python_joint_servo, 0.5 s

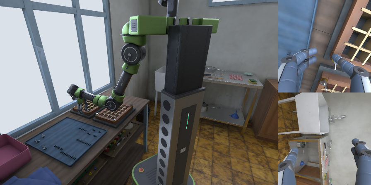R joints 48 2 131 0 -100 0, 433 -608 306, 65 -71 -28, 19 -21 96, 126, tips 0 -75 146, 12 74 147, -12 74 147. L joints 41 19 86 40 -99 103, 504 499 83, -1 0 -100, 71 -70 0, 36, tips 0 26 145, 12 -27 147, -12 -27 147. Torso joints 620. Base. Camera -654 619 721, 79 -46 -40, -51 -86 -1
right.servo_j([0.838, 0.042, 2.287, 0.005, -1.737, -0.001])
right.gripper.move(0.126)
right.move_thumb(0.000, -0.075, 0.146)
right.move_index(0.012, 0.074, 0.147)
right.move_middle(-0.012, 0.074, 0.147)
left.servo_j([0.720, 0.325, 1.499, 0.703, -1.721, 1.793])
left.gripper.move(0.036)
left.move_thumb(0.000, 0.026, 0.145)
left.move_index(0.012, -0.027, 0.147)
left.move_middle(-0.012, -0.027, 0.147)
torso.move(0.620)
base.move(0.000, 0.000, 0.000)

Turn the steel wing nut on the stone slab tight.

right.servo_j([0.840, 0.041, 2.290, 0.006, -1.737, -0.002])
left.servo_j([0.677, 0.228, 1.634, 0.700, -1.720, 1.848])
left.gripper.move(0.039)
left.move_thumb(0.000, 0.028, 0.145)
